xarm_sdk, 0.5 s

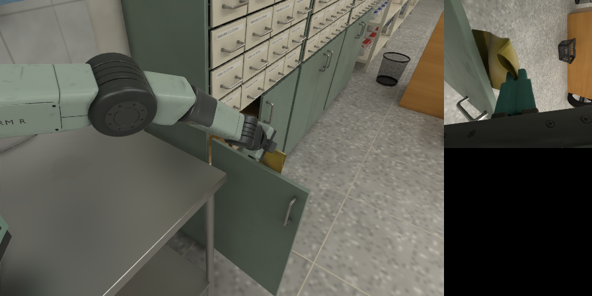R 359 -735 849, 47 -57 -68, 44 -51 74, 3. Camera -292 -459 1407, 76 -14 -63, -17 -99 2
arm.set_servo_cartesian([359.2, -734.6, 848.9, 132.7, 0.4, 40.1])
arm.set_gripper_position(29)

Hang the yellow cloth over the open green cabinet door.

arm.set_servo_cartesian([324.8, -695.7, 821.4, 150.7, 0.3, 39.9])
arm.set_gripper_position(50)
